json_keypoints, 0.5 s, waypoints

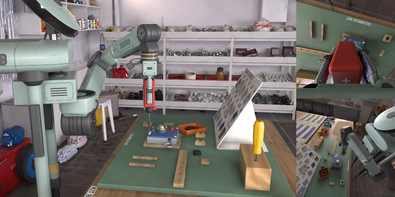R 497 21 212, 0 0 -100, 13 99 0, 42. Base. Camera 269 -1188 502, 18 96 -23, 98 -18 -1
{"arm": {"points": [497.3, 20.6, 332.1, 493.1, -9.5, 212.0, 500.8, 51.6, 212.2]}, "base": [0.0, 0.0, 0.000]}

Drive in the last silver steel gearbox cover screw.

{"arm": {"points": [497.9, 20.7, 325.0, 493.8, -5.0, 205.0, 500.3, 46.6, 205.0]}, "base": [-0.1, 0.1, 0.000]}
